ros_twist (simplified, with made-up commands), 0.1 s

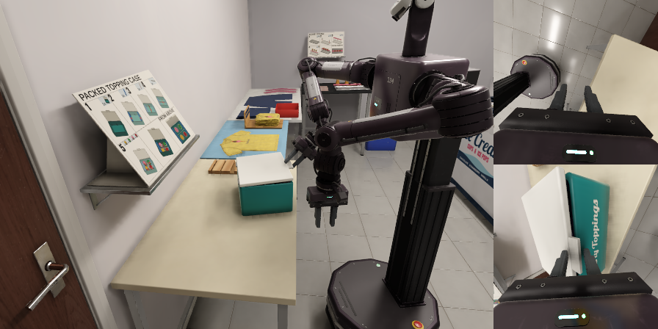R 445 -155 165, 70 0 -71, -71 0 -70, 30. L 432 297 172, 0 0 -100, 100 -1 0, 34. Base. Camera 702 1025 736, -5 -90 -43, -100 8 -5

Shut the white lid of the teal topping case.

right_twist: {linear: {x: -0.001, y: 0.004, z: -0.041}, angular: {x: -0.01, y: -0.09, z: 0.08}}
right_gripper: {position: 0.030}
left_twist: {linear: {x: 0.000, y: 0.000, z: 0.000}, angular: {x: 0.00, y: 0.00, z: 0.00}}
left_gripper: {position: 0.034}
cmd_vel: {linear: {x: 0.000, y: 0.000}, angular: {z: 0.00}}
